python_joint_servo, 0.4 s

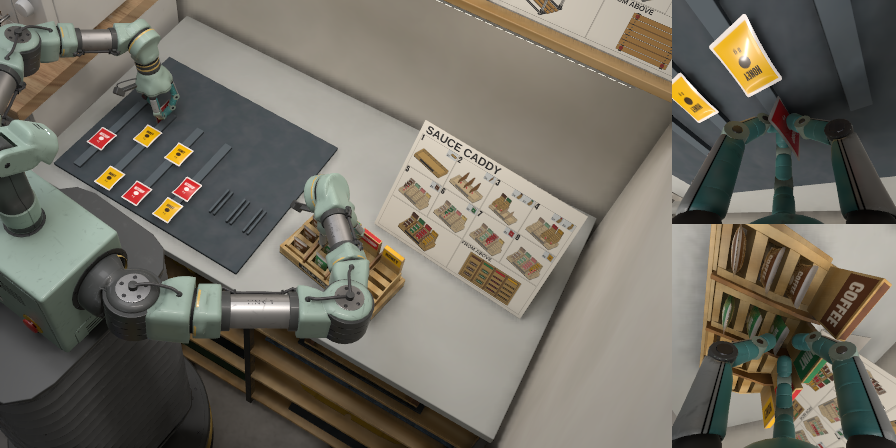R joints 83 56 -91 105 -138 90 -144, 547 -331 105, 30 -6 -95, 93 -20 30, 22, tips 0 -19 147, 17 10 146, -16 10 147. L joints 84 38 -101 69 -104 82 99, 595 269 41, 1 -17 -99, -7 98 -17, 0, tips 0 11 145, 5 -4 143, -5 -4 143. Torso joints 344. Base. Camera -289 -754 1575, 48 26 -84, 58 -81 9
right.servo_j([1.456, 0.986, -1.587, 1.825, -2.400, 1.576, -2.505])
right.gripper.move(0.022)
right.move_thumb(0.000, -0.019, 0.147)
right.move_index(0.017, 0.010, 0.146)
right.move_middle(-0.016, 0.010, 0.147)
left.servo_j([1.467, 0.671, -1.765, 1.203, -1.812, 1.424, 1.726])
left.gripper.move(0.000)
left.move_thumb(0.000, 0.011, 0.145)
left.move_index(0.005, -0.004, 0.143)
left.move_middle(-0.005, -0.004, 0.143)
torso.move(0.344)
base.move(0.000, 0.000, 0.000)

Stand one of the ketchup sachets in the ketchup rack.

right.servo_j([1.511, 0.963, -1.474, 1.801, -2.141, 1.629, -2.557])
right.gripper.move(0.021)
right.move_thumb(0.000, -0.018, 0.147)
right.move_middle(-0.015, 0.009, 0.147)
left.servo_j([1.528, 0.663, -1.735, 1.279, -1.737, 1.493, 1.513])
left.gripper.move(0.013)
left.move_thumb(0.000, -0.007, 0.133)
left.move_index(-0.015, 0.008, 0.127)
left.move_middle(0.015, 0.009, 0.127)
